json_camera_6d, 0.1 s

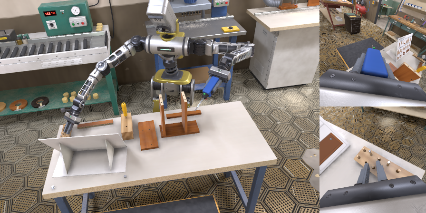R -616 167 1732, -38 92 1, -79 -33 51, 20. L 266 -97 1377, -57 78 -27, -76 -37 54, 42. Base. Camera 1194, -7 -79 -62
{"right": {"position": [-0.616, 0.167, 1.732], "rotation": [-0.480, -0.187, -0.857, -0.790, -0.333, 0.514], "gripper": 0.020}, "left": {"position": [0.266, -0.097, 1.377], "rotation": [-0.320, -0.513, -0.797, -0.758, -0.366, 0.540], "gripper": 0.042}, "base": [0.000, 0.000, 0.000]}

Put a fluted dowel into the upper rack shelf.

{"right": {"position": [-0.616, 0.166, 1.732], "rotation": [-0.480, -0.188, -0.857, -0.789, -0.334, 0.515], "gripper": 0.020}, "left": {"position": [0.266, -0.098, 1.377], "rotation": [-0.319, -0.515, -0.796, -0.758, -0.366, 0.540], "gripper": 0.032}, "base": [0.000, 0.000, 0.000]}
